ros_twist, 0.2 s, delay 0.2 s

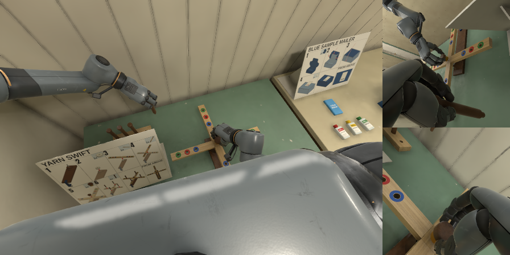R 327 -204 123, 1 0 -100, 94 33 1, 26, tips 16 27 123, 26 69 125, 6 69 125, -14 63 121. L 531 71 238, 21 -30 -93, 72 69 -5, 8, tips 16 -36 122, 25 -59 124, 6 -62 124, -13 -56 121. Base. Head -14 64. Camera 110 -15 790, 42 -11 -90, -25 -97 0

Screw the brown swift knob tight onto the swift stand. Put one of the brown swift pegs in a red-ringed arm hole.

right_twist: {linear: {x: 0.001, y: 0.000, z: -0.008}, angular: {x: 0.00, y: 0.00, z: 0.00}}
right_gripper: {position: 0.011}
right_thumb: {thumb_x: 0.000, thumb_y: 0.000, thumb_z: 0.000}
right_index: {index_x: 0.000, index_y: 0.000, index_z: 0.000}
right_middle: {middle_x: 0.000, middle_y: 0.000, middle_z: 0.000}
right_ring: {ring_x: 0.000, ring_y: 0.000, ring_z: 0.000}
left_twist: {linear: {x: 0.000, y: 0.000, z: 0.000}, angular: {x: 0.00, y: 0.00, z: 0.00}}
left_gripper: {position: 0.000}
left_thumb: {thumb_x: 0.000, thumb_y: 0.000, thumb_z: 0.000}
left_index: {index_x: 0.000, index_y: 0.000, index_z: 0.000}
left_middle: {middle_x: 0.000, middle_y: 0.000, middle_z: 0.000}
left_ring: {ring_x: 0.000, ring_y: 0.000, ring_z: 0.000}
cmd_vel: {linear: {x: 0.000, y: 0.000}, angular: {z: 0.00}}
head: {pan: 0.00, tilt: 0.00}
